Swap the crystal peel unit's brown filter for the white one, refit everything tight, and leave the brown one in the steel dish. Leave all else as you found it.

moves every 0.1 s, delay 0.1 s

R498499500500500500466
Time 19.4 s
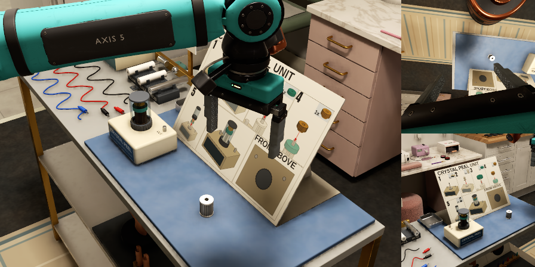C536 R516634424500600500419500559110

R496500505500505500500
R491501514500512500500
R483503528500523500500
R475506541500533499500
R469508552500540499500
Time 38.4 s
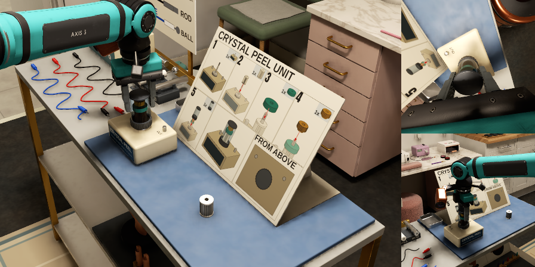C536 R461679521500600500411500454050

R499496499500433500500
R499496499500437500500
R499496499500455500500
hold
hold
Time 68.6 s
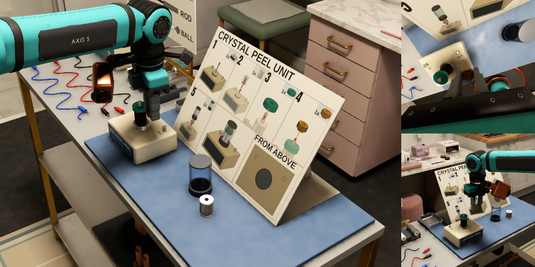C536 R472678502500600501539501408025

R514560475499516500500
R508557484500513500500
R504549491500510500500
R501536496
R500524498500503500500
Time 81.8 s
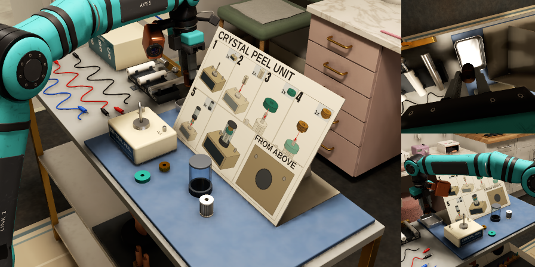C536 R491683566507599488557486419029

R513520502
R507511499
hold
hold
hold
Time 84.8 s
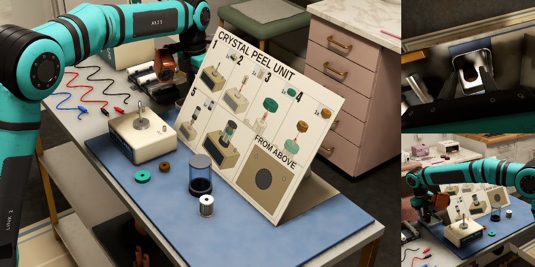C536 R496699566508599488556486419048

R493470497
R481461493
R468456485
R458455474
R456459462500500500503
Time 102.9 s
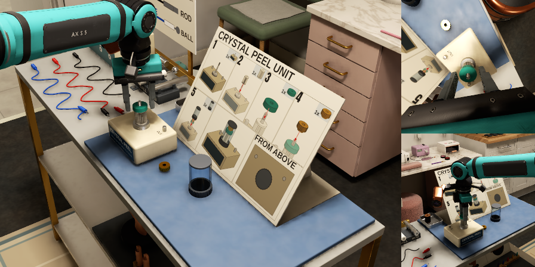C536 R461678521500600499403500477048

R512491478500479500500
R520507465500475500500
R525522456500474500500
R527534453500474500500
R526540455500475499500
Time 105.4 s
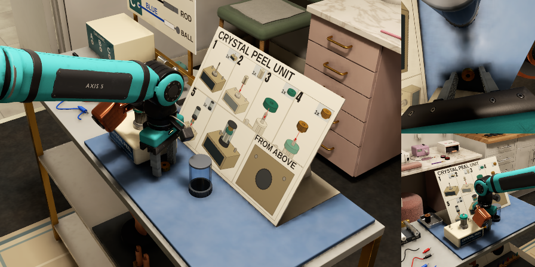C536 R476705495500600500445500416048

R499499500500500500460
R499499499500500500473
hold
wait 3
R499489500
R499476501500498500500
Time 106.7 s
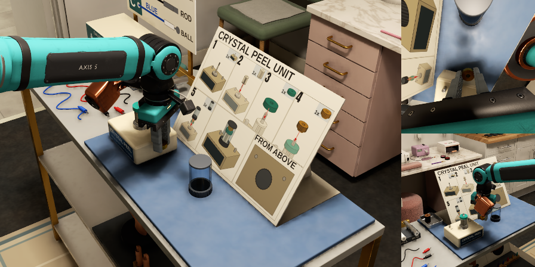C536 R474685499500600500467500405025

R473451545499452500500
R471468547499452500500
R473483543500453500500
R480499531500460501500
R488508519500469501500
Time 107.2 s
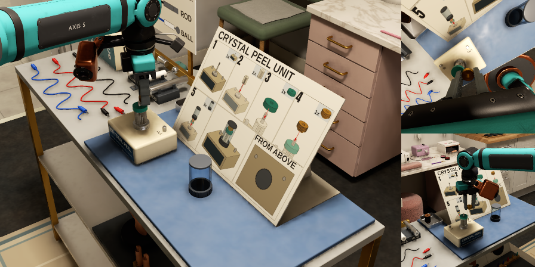C536 R463669517501600500538499407025

R495509508500482500500
R498504502
hold
hold
hold
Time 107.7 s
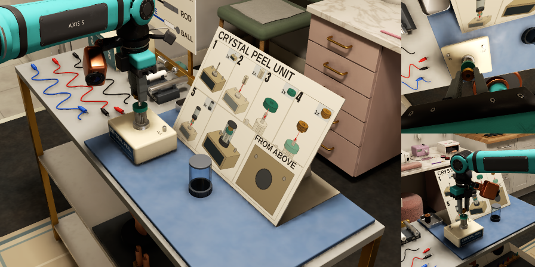C536 R461671521501600500556499417025

R500500499
R500502499
R500504499
R499505499
R499504499
R499502499
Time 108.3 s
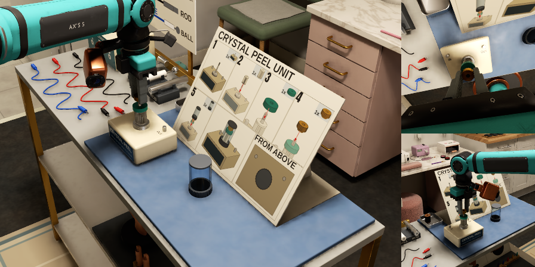C536 R461673521500600500556499417025

hold
hold
hold
R500501499
R500503500
R499504500
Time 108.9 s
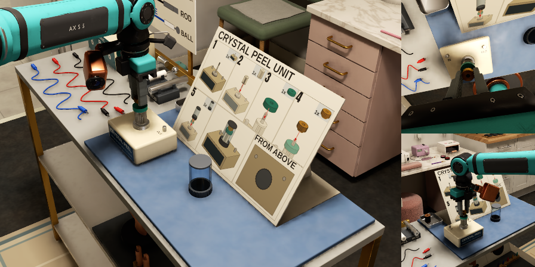C536 R461674521501600500556499417025

R499503499500501500500
R499501499501509500500
R499501500500521500500
R499501500500538500500
R499501500501552500500
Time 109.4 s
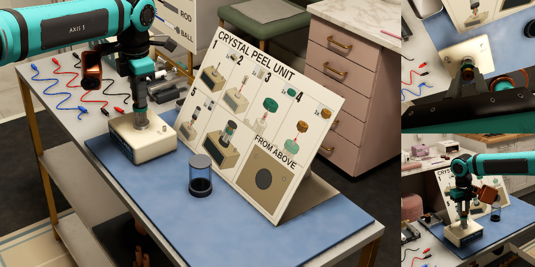C536 R461675521501600500543499410025

R499501500501561500500
R499501500501564500500
R499501500501565500500
R499501500501565500500
R500501500501566500500
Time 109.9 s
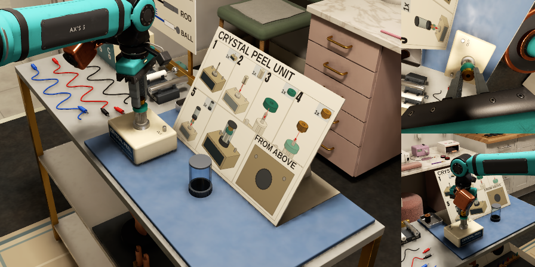C536 R461675521500600499455500411025

R500501500501566500500
R500501500501565500500
R499501500501565499500
R499501500501565499500
R500501500501565499500
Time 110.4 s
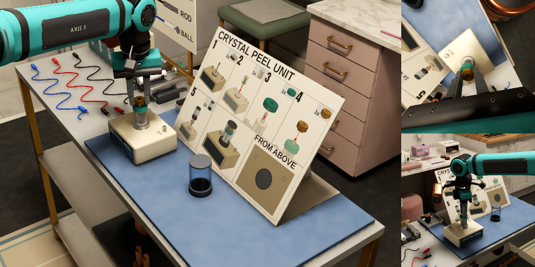C536 R461675521500600499401500489025

R500501500501565499500
R500501500500566499500
R500501500500566499500
R500501500500565499500
R500501500500565499500
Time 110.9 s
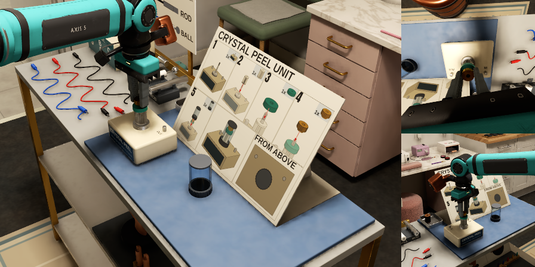C536 R461675521499600500444500583025

R500501500500565499500
R500501500500566499500
R500501500500565499500
R500501500500565499500
R500501499500565500500
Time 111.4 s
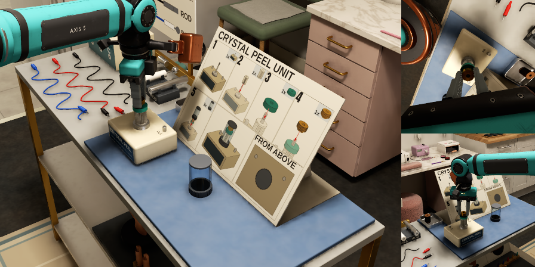C536 R461675521500600500538500592025

R500501499500566500500
R500501499499566500500
R500501500499565500500
R499501500500565500500
R499501500500565500500
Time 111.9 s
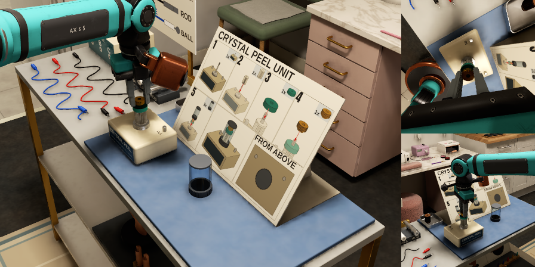C536 R461675521500600500598500519025

R500501500500562500500
R500501499500543500500
R500501499500522500500
hold
R500501499500502500500
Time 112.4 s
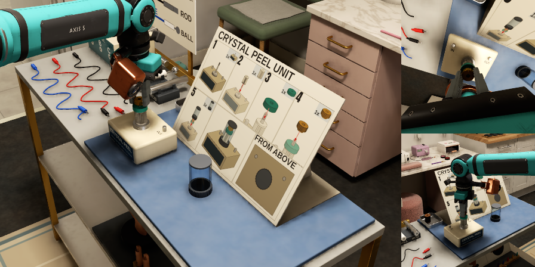C536 R461675521500600500593500462025

hold
hold
R500501500500497500511
R500501500500491500500
R499500499500474500500
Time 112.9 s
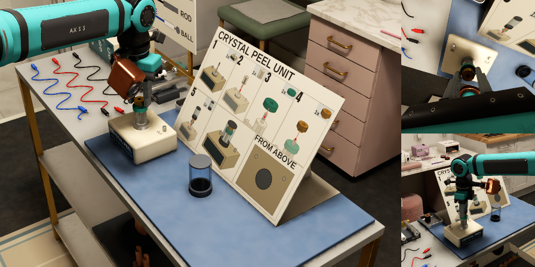C536 R461676521500600500593500463036

R499498499500455500500
R499498499500442500500
R500499499500438500500
R499499499500437500500
R499499499500437500500
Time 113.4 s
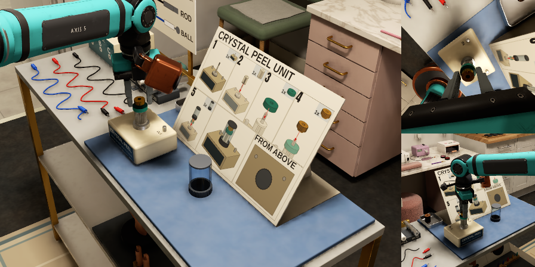C536 R461676521500600500594500534036

R499498499500436500500
R500499499501436500500
R500498499501436500500
R500499499501437500500
R499498499501437499500
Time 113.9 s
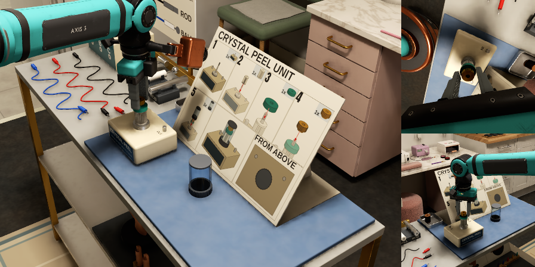C536 R461676521500600500515501599036

R499499499501437499500
R499498499501437500500
R500499499500437500500
R500499500500436500500
R500499499500436500500
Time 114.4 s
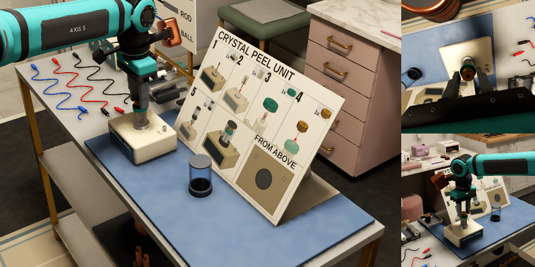C536 R461675521500600500434501575036

R499498499500437501500
R500498499500437501500
R500499500500437501500
R500499499500436500500
R499499499500437500500
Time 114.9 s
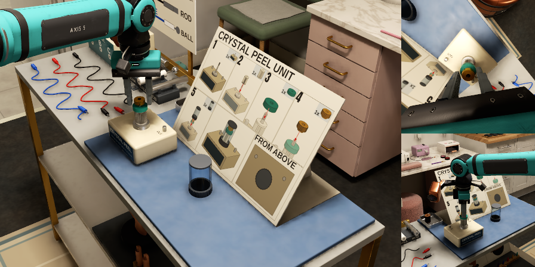C536 R461675521500600500402500478036

R499498499500437501500
R499498499500437501500
R500499500500440501500
R500499499500458500500
R500499499500479500464
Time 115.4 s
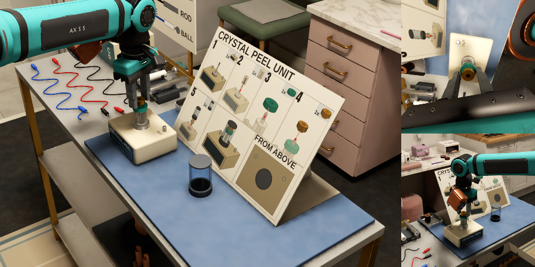C536 R461675521500600500452500413036

R500499499500497500500
R499499499500508500500
R499499500500527500500
R499499499500545500500
R500499500500558500500
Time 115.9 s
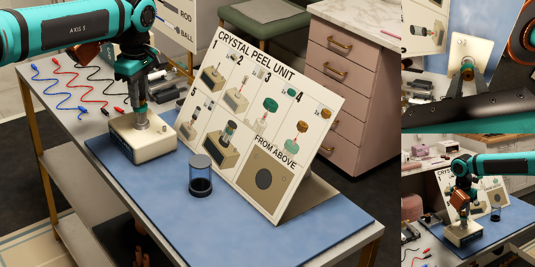C536 R461675521500600500438500422025

R500499500500562500500
R500499500500563500500
R500499500500564500500
R500499500501564499500
R500499500501564499500
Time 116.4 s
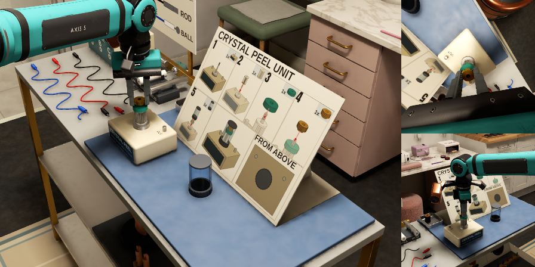C536 R461675521500600499400500496025

R500499500501563499500
R500499500500563499500
R500499500500563499500
R500499500500563499500
R500499500500564499500
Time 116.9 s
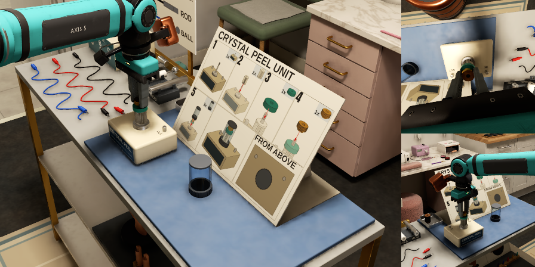C536 R461675521499600500448500586025

R500499499500564499500
R500499499500564499500
R500499499500563499500
R500499499499563499500
R500499500499563500500
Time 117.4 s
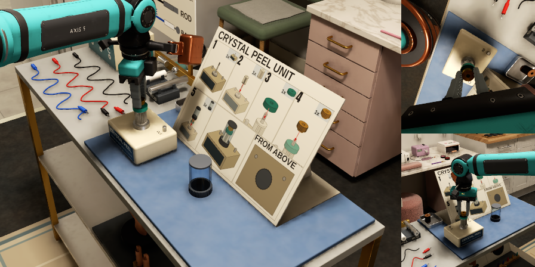C536 R461675521500600501533499594025

R500499500499563500500
R500499500500563500500
R500499500500564500500
R500499499500564500500
R500499499500564500500
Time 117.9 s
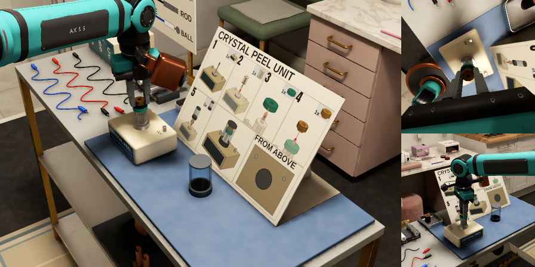C536 R461676521500600500599500517025

R500499499500560500500
R500499499500542500500
hold
hold
hold
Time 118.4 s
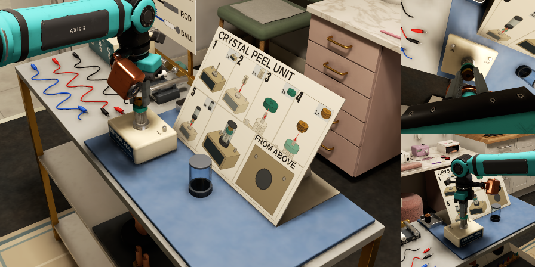C536 R461676521500600500592500461025

hold
R500499500500497500511
R500499500500491500500
R500499499500474500500
R499499499500455500500
R499498499500442500500
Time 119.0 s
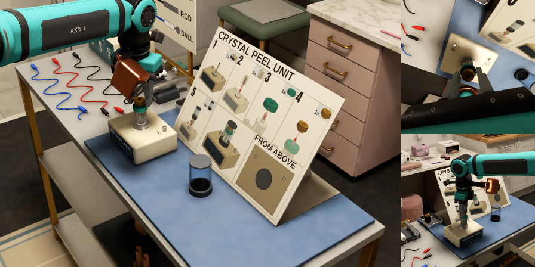C536 R461676521500600500598500479036

R499499499500437500500
R499499499500437500500
R499499499500437500500
R499499499500437500500
R500499499501436500500
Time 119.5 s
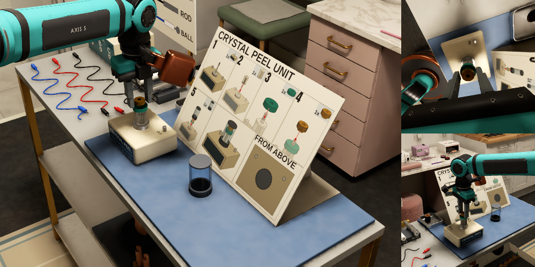C536 R461676521500600499574501567036

R500499499501436500500
R500499499501436500500
R499498499501437499500
R499498499501437500500
R499498499501437500500
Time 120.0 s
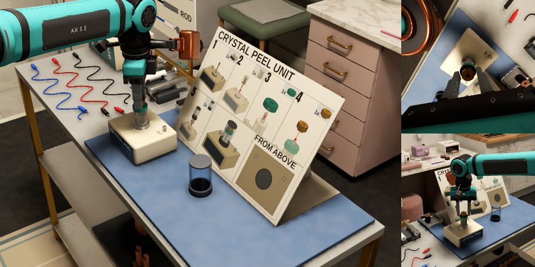C536 R461676521500600500486500599036

R500499499500437500500
R500499500500437500500
R500499499500436500500
R499499499501436500500
R499499499501437501500
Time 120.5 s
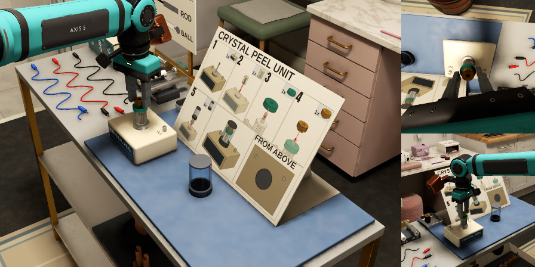C536 R461675521501600499410501544036

R499499499500437501500
R500499500500437500500
R500499500500436500500
R500499499500437500500
R500499499499437501500
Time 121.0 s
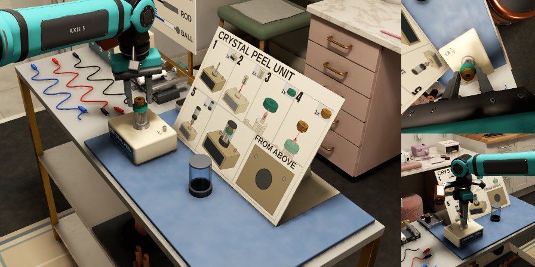C536 R461675521501600500413501451036

R500499499499440500500
R499499499500458500500
R499499499500479500464
R499499499500497501500
R500499500500508500500
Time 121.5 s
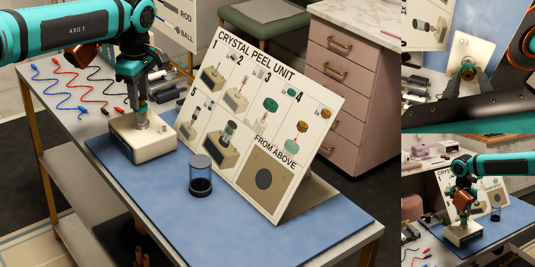C536 R461676521500600500461501408025

R500499499500527500500
R500499499500545500500
R500499499500558500500
R500499499500563500500
R500499499500564500500
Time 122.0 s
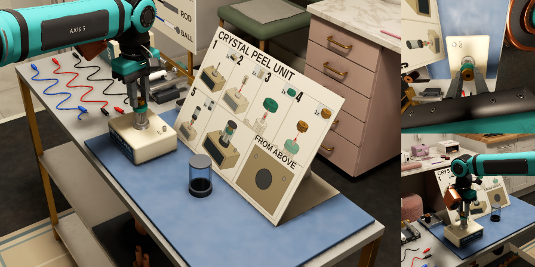C536 R461676521500600500425500434025

R500499499500564500500
R500499499500563500500
R500499499500563500500
R500499499500563499500
R500499499500563499500
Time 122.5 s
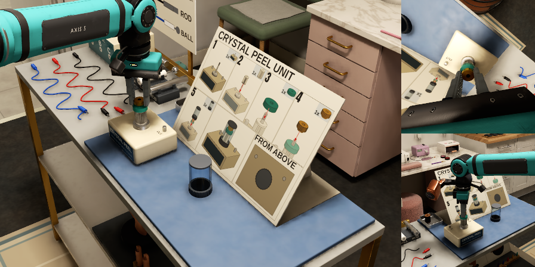C536 R461676521500600500406500534025

R500499499500563499500
R500499499500564499500
R500499499500564499500
R500499499500564499500
R500499499500563499500
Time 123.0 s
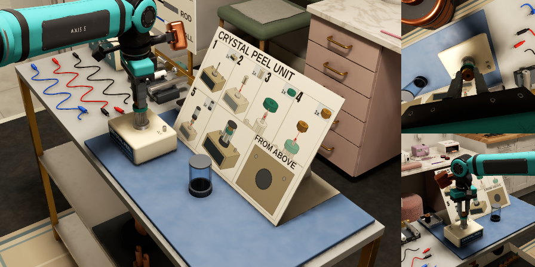C536 R461676521499600500466500594025

R499499499500563499500
R499499500500563500500
R499499500500563500500
R500499500500563500500
R500499499500564500500
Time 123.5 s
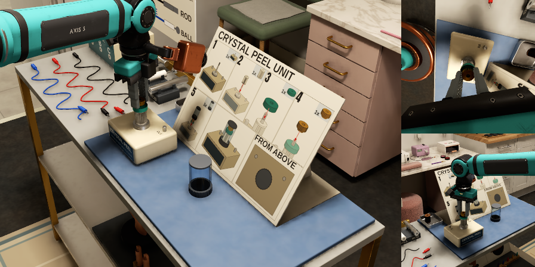C536 R461676521500600500566500575025

R500499500500564500500
R500499500500564500500
R500499500500563500500
R500499500500560500500
R500499500500542500500
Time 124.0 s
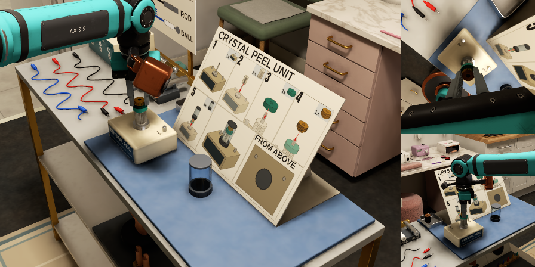C536 R461676521500600500600500497025

hold
hold
hold
hold
R500499500500497500511
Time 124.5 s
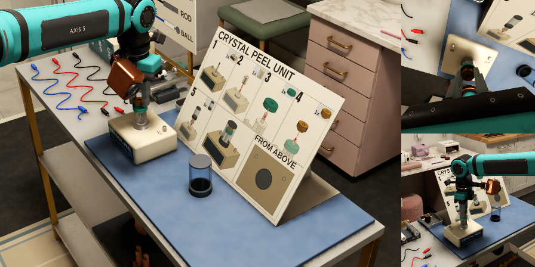C536 R461676521500600500592500461025

R500499500500491500500
R499499499500473500500
R499498499500455500500
R499498499500442500500
R499499499500437500500
